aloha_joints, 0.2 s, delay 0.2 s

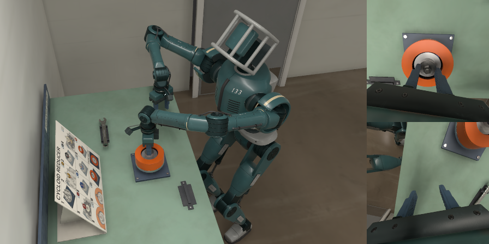R joints 118 52 -107 124 -73 85 -31, 358 -187 161, 0 0 -100, 98 18 0, 54. L joints 106 0 -112 65 -66 78 27, 517 -30 113, 0 1 -100, -52 -85 0, 34. Torso joints 370. Base. Camera 1072 1039 1408, -41 -60 -68, -84 55 3
[1.857, 0.007, -1.956, 1.138, -1.145, 1.368, 0.479, 0.31, 2.062, 0.901, -1.863, 2.171, -1.265, 1.490, -0.535, 0.49, 0.370, 0.000, 0.000, 0.000]

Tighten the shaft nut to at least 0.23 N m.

[1.907, -0.017, -2.045, 1.139, -1.053, 1.317, 1.371, 0.31, 2.062, 0.901, -1.863, 2.171, -1.266, 1.490, -0.535, 0.49, 0.370, 0.000, 0.000, 0.000]
